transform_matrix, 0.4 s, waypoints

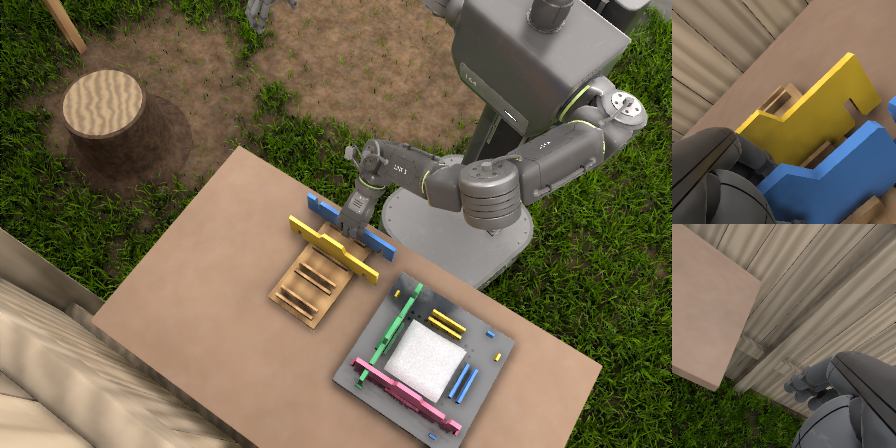R 354 -446 289, 0 0 -100, 100 0 0, 81, tips 13 -10 103, 18 89 104, 3 90 105, -11 90 102, -24 88 86. L 480 -32 69, -1 2 -100, -96 -27 0, 13, tips 13 -27 105, 18 -54 105, 3 -51 105, -11 -51 102, -23 -55 92. Base. Camera 826 333 1249, -25 -30 -92, -77 63 0
right matrix: 0.000 1.000 -0.002 0.354 1.000 0.000 0.002 -0.446 0.002 -0.002 -1.000 0.289; gripper: 0.081; thumb: 0.013 -0.010 0.103; index: 0.018 0.089 0.104; middle: 0.003 0.090 0.105; ring: -0.011 0.090 0.102; little: -0.024 0.088 0.086
left matrix: 0.272 -0.962 -0.008 0.480 -0.962 -0.272 0.023 -0.032 -0.024 0.001 -1.000 0.069; gripper: 0.013; thumb: 0.013 -0.027 0.105; index: 0.018 -0.054 0.105; middle: 0.003 -0.051 0.105; ring: -0.011 -0.051 0.102; little: -0.023 -0.055 0.092
base: 0.000 0.000 0.000

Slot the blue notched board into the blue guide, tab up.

right matrix: 0.000 1.000 -0.001 0.354 1.000 0.000 0.001 -0.446 0.001 -0.001 -1.000 0.289
left matrix: 0.272 -0.962 -0.007 0.480 -0.962 -0.272 0.023 -0.032 -0.024 0.001 -1.000 0.069; gripper: 0.005; thumb: 0.013 -0.029 0.105; index: 0.018 -0.047 0.105; middle: 0.003 -0.048 0.105; ring: -0.010 -0.045 0.102; little: -0.023 -0.045 0.092
